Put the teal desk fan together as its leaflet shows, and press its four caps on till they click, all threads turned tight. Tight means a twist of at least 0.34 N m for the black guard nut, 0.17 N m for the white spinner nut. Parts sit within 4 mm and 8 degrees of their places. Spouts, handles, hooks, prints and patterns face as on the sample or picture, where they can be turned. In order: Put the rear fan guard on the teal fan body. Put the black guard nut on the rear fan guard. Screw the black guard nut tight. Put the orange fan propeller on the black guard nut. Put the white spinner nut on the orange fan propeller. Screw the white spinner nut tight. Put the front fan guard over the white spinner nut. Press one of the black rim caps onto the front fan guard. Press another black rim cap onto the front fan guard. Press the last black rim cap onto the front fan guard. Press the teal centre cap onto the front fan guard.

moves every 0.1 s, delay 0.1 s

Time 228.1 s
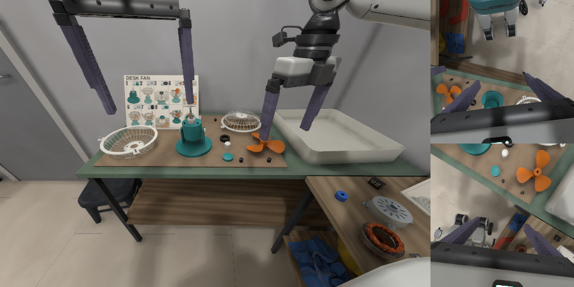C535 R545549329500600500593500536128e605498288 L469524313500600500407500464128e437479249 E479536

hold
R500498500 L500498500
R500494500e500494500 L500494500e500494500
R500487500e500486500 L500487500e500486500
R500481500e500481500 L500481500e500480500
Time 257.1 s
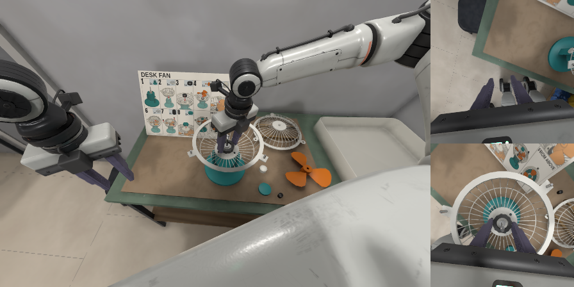C550 R509602328494599510589500546054e584512316 L434589288500600500591500542048e378511239 E479551

R500501504501558500500e481494504
R500501504501558500500e481492503
R501501504501559500500e483495503
R501501504501559499500e485496503 L500500501
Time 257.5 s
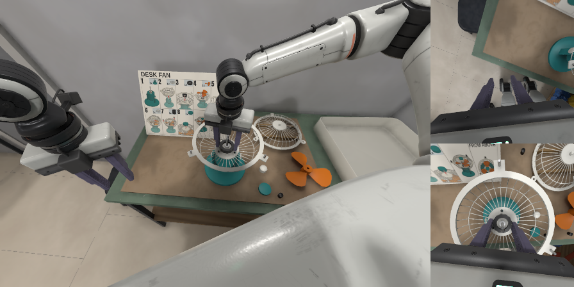C550 R509601328504599510593500462054e577509317 L434589288500600500591500542048e378511239 E479551

R502501504501556499500e488497502
R502501503501546499500
R502501503501534499510
R502500503500519499509
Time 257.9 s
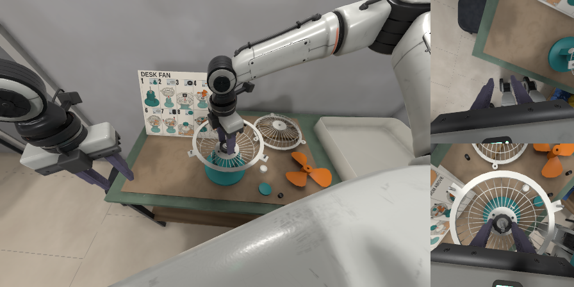C550 R509601328510599504538500407054e572508318 L434589288500600500591500542048e379511239 E479551

hold
hold
hold
hold
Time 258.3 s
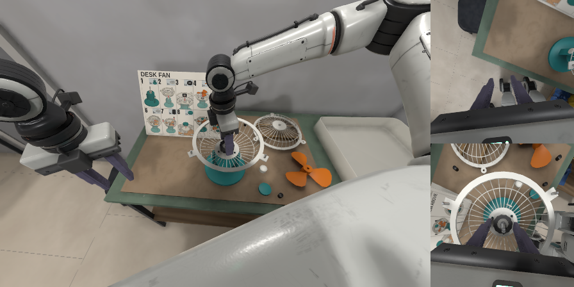C551 R509601329511599502522500402063e571508318 L434589288500600500591500542048e378511238 E479551

R500500499500498500500
R500500500500488500500
R500500500500475501500
R500500500500459501500e507502499
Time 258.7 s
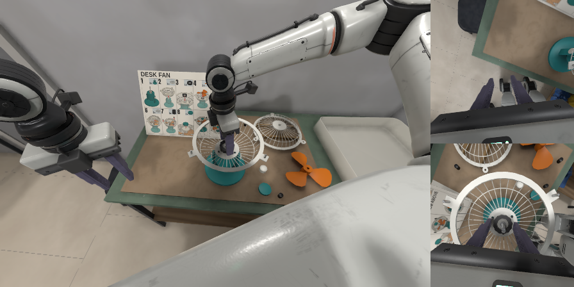C551 R509601329512599503529500404063e571508318 L434589288500600500591500542048e378511238 E479551

R500500500499447501500
R500500500499442501500e514502497
R501501500499442500500
R501500500499442500500
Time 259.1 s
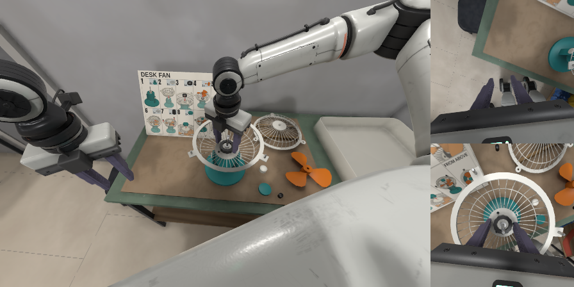C551 R509602329505599509585500448063e576510318 L434589288500600500591500542048e378511238 E479551

R500500499498441500500e514506497
R500500500498441500500
R500500500499441499500
R500500500499441499500e507506499
